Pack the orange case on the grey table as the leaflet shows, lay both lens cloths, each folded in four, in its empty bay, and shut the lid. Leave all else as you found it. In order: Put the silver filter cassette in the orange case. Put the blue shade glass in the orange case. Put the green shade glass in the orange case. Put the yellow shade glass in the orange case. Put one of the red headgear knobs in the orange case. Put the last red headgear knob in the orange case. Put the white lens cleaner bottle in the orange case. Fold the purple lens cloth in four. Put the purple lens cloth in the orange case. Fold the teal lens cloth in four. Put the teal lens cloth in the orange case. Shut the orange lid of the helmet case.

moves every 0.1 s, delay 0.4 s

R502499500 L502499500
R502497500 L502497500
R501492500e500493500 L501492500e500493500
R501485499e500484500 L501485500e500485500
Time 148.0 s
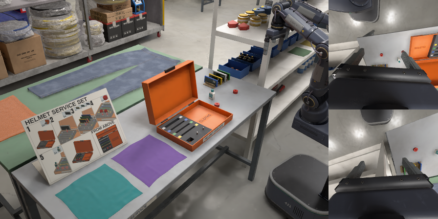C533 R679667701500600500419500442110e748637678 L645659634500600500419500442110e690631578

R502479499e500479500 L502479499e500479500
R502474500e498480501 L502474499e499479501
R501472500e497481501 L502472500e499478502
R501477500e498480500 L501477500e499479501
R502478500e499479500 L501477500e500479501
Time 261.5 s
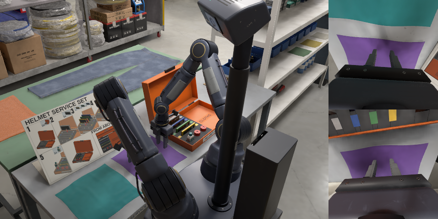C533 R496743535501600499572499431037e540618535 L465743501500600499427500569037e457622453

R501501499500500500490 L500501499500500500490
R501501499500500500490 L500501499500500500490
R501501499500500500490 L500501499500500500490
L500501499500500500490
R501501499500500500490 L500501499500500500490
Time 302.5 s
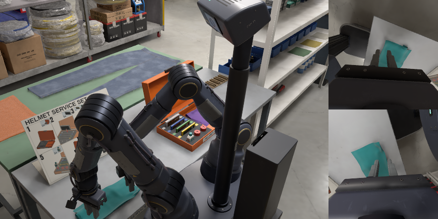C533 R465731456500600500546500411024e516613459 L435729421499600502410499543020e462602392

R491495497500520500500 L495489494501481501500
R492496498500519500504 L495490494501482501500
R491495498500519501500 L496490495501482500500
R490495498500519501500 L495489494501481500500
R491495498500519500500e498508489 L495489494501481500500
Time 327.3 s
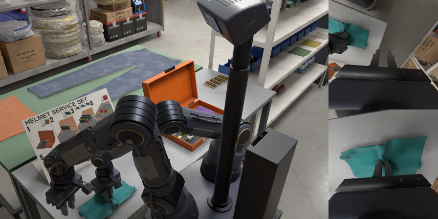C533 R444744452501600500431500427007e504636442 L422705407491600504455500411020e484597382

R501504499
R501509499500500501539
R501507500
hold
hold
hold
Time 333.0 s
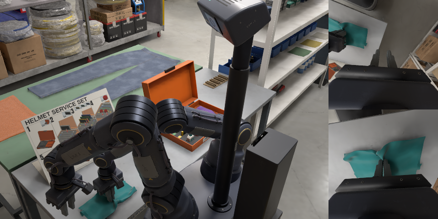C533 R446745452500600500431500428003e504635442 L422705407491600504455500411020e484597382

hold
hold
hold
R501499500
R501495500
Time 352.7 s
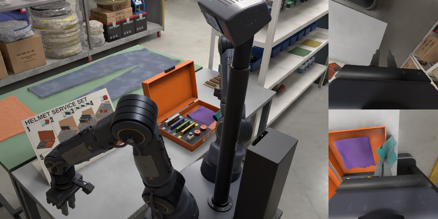C533 R576724587500600499575500434003e564611533 L422705407491600504455500411020e484597382

R485511516
R484511516
R485511515e487515511
R485512513e487515511
R486513511
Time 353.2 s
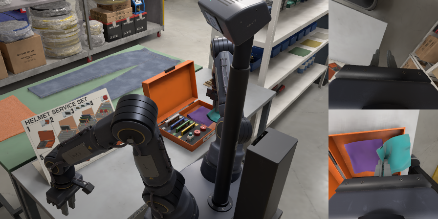C533 R567731597500600499575500434003e558618541 L422705407491600504455500411020e484597382

R489514510
R490514509
R490514508
R491513507
R495507504
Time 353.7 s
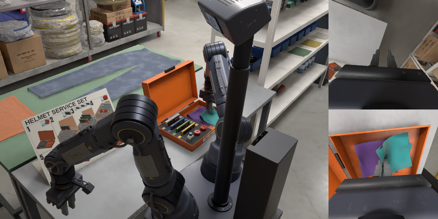C533 R560737603500600499575500434003e553625546 L422705407491600504455500411020e484597382

R499502501
hold
hold
R500500499500500500517
hold
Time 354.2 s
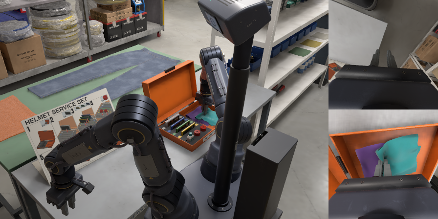C533 R556743607500600499575500434003e550631550 L422705407491600504455500411020e484597382

hold
hold
hold
hold
hold
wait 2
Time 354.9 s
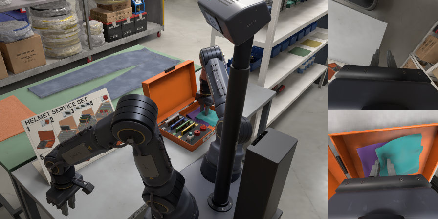C533 R556743607500600499575500434020e550632550 L422705407491600504455500411020e484597382

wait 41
R500498500
R497491503
R494482506
R494471505
R497465501
R501466498e501483487
R504472495500501500511e501485488
R501474494500506501500e502485488
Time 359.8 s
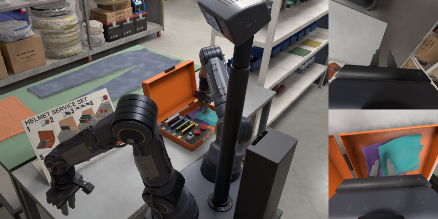C533 R554738609500600499575500434020e550630549 L422705407491600504455500411020e484597382

R497472493500511502527e502485487
R492472494500515503500e500486487
R488473495500518504526e498488488
R486475496500519504500
R486475497499519503516
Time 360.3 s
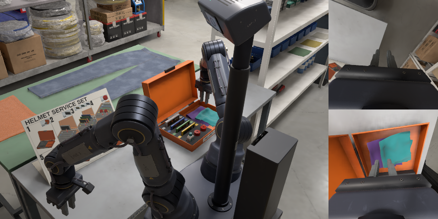C533 R554722608499600500571501430030e551622543 L422705407491600504455500411020e484597382

R486476497499519503500
R486476497500519503512
R486476496500519504500
R486477497500518504509
R486476497500519504500
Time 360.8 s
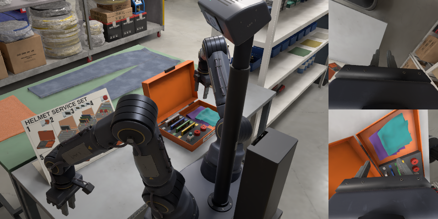C533 R546707605492600501541504409078e550614535 L422705407491600504455500411020e484597382

R486476497500519503506
R487477497499518503500
R487477497499518503503e494495490
R487476498500519504500e494494489
R486476497500519504500
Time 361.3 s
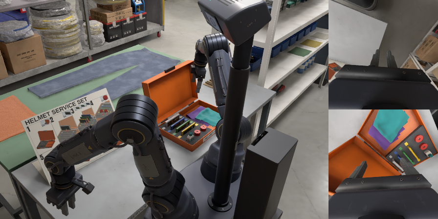C533 R539696604487599505509506401104e550610529 L422705407491600504455500411020e484597382

R487477497500518503500
R487476498500519503500
R487476498500518503500
R485476499500519504500
R482477502499519504500
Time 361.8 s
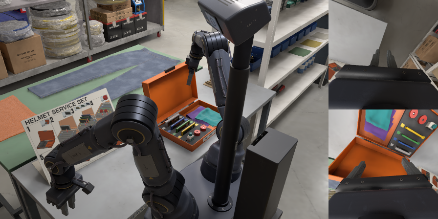C533 R532684603483598509474504403107e548606523 L422705407491600504455500411020e484597382

R477478506499518503500
R471483515500513502500
R468489522500508502500
R472495523
R478499520
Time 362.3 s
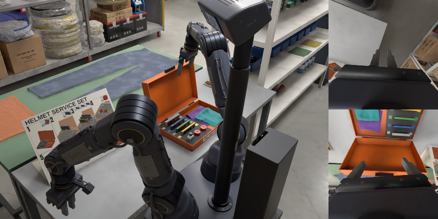C533 R521670604482597515440501420107e544605518 L422705407491600504455500411020e484597382

R489500511
hold
hold
R501499499
Re496502499
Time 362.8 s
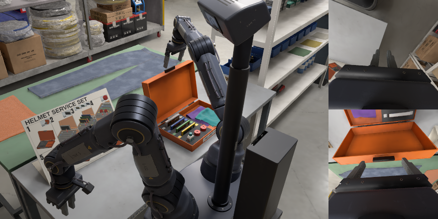C533 R508667614482597516434500425107e536613527 L422705407491600504455500411020e484597382

hold
hold
hold
hold
hold
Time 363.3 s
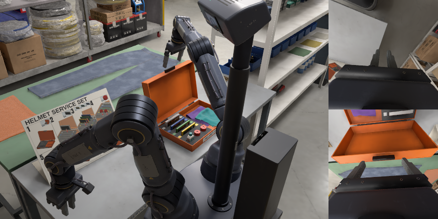C533 R508667614481597516434500425107e535615528 L422705407491600504455500411020e484597382

R496508504500501500497
R491518508
R492522507
R496520503
R499512500501500500500
R501504499501500500497
hold
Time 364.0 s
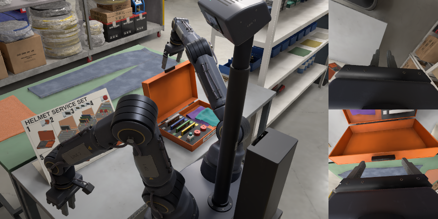C533 R506671616482597516434500425107e533617530 L422705407491600504455500411020e484597382

R501499500500500500497
hold
R501499499500500500497
hold
R501499499500500500497
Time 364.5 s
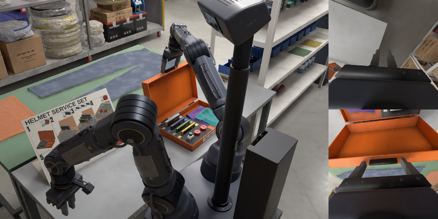C533 R505677617482597517434500425098e532618530 L422705407491600504455500411020e484597382

hold
R501499499500500500497
R501499499
R501499499500500500497
hold
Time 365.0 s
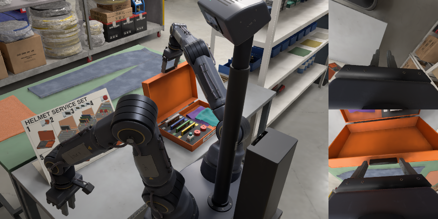C533 R505677617482597517434500425092e532618530 L422705407491600504455500411020e484597382

R501499500500500500497
hold
R500500499500500500497
hold
R501499499500500500497
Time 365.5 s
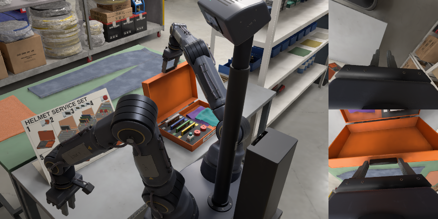C533 R505677617482597517434500425083e532618530 L422705407491600504455500411020e484597382

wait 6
R502498499
hold
hold
hold
R509496492500500501500
R518494484
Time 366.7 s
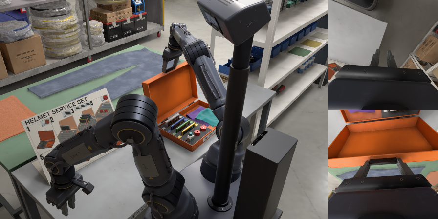C533 R505677617482597517434500425080e532618530 L422705407491600504455500411020e484597382

R528493475
R533495471e519475474
R535498470500500500500e522476472
R535501470500500501500e526478473
R535504470
R535507470
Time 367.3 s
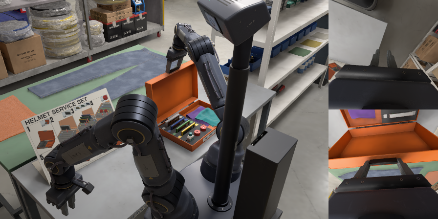C533 R511675611481597517434500425080e536611524 L422705407491600504455500411020e484597382

R534511470
R533514471500500500500
R533517471e536491482
R531519473e535495485
R530522474e536498488
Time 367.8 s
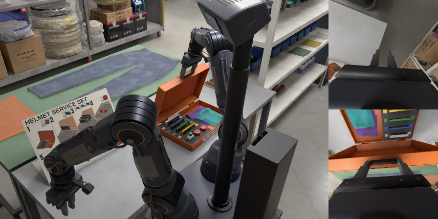C533 R529677595480596518434500425080e552599510 L422705407491600504455500411020e484597382

R528525475500500500500e531500491
R527529476e516499493
R525532478500500500500e504500496
R523535479
R520537481
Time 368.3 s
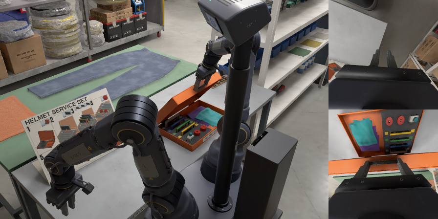C533 R546686581479596518434500425080e572595501 L422705407491600504455500411020e484598382

R518538483
R516538486e550517515
R513539488500500500500e550522519
R510539490e538522523
R508537492e525521525
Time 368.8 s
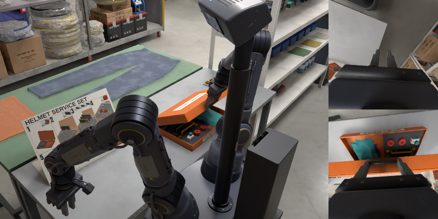C533 R559705569478596519434500425080e581596501 L422705407491600504455500411020e484597382

R505533494499500500500e515518525
R503527496e511516521
R502520497e508513516
R501510497e505508509
hold
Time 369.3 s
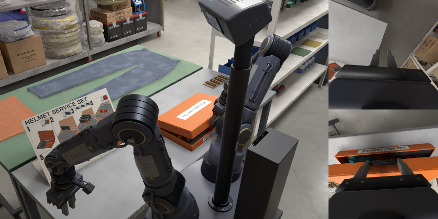C533 R565726564478595520434500425080e602607512 L422705407491600504455500411020e484597382

R501503498
hold
R501502498499500500524
hold
hold
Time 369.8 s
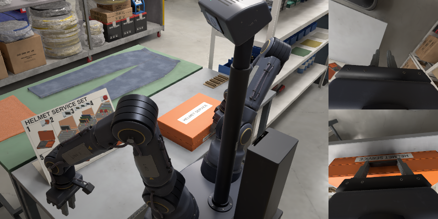C533 R566734563477595520434500425080e605612518 L422705407491600504455500411020e484597382

hold
hold
hold
R501497501
R502488500
R503478499
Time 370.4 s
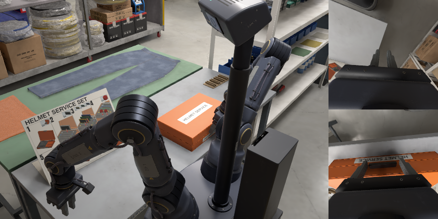C533 R566735562477595520434500425104e606613519 L422705407491600504455500411020e484597382

R503472498
R502469498e486480472
R502470498e479480474
R501475499
R501480499
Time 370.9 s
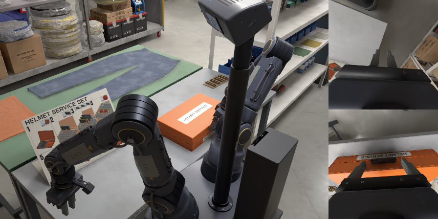C533 R567729562477595519434500425104e606610514 L422705407491600504455500411020e484597382

R501483499e495494485
R501484499
R501483499
R501482499
R502478499
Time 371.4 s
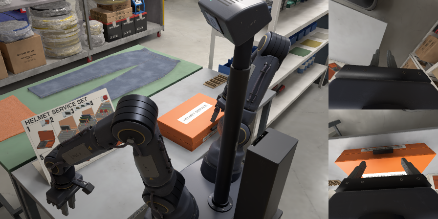C533 R567715561478596519434500425104e597601502 L422705407491600504455500411020e484597382

R502476499
R501483500
R500494500
hold
hold
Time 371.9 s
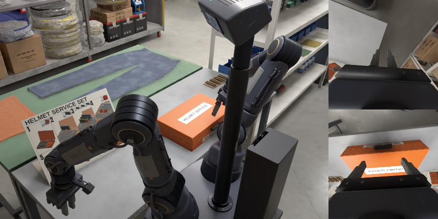C533 R568705561477595520434500425104e603602493 L422705407491600504455500411020e484597382

hold
hold
hold
R500501500
hold
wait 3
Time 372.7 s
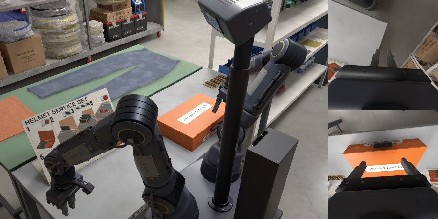C533 R568702561477595519434500425104e606603490 L422705407491600504455500411020e484597382

hold
hold
hold
hold
hold
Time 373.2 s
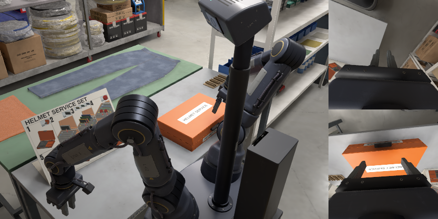C533 R568703561477595519434500425104e605603490 L422705407491600504455500411020e484597382

hold
hold
hold
hold
hold
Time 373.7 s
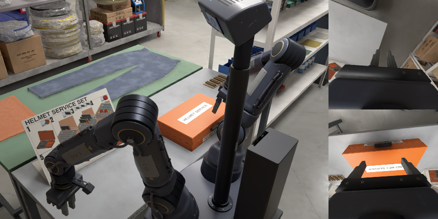C533 R568703561477595519434500425104e605603490 L422705407491600504455500411020e484597382

done
